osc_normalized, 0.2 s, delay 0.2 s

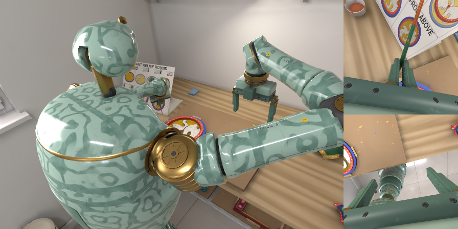R 416 -228 1146, 0 0 -100, 0 -100 0, 110. L 496 357 944, 30 53 -80, 87 -48 1, 8. Base. Camera -159 -475 1597, 54 61 -58, 68 -72 -13

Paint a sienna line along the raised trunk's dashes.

[0.000, 0.000, 0.000, 0.000, 0.000, 0.000, -1.00, 0.063, -0.269, -0.041, -0.009, 0.005, -0.058, 0.99, 0.000, 0.000, 0.000]
